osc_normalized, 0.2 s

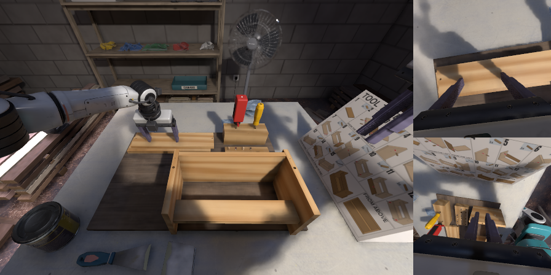R 436 -395 276, 0 34 -94, -100 0 0, 18. L 654 190 57, 26 0 -97, -1 -100 0, 110. Base. Head 0 43. Camera 153 0 529, 73 0 -68, 0 -100 0

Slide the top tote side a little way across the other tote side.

[0.000, 0.000, 0.000, 0.000, 0.000, 0.000, 0.71, 0.003, 0.000, -0.053, 0.000, 0.000, 0.000, -0.73, 0.000, 0.000, 0.000, 0.000, 0.000]
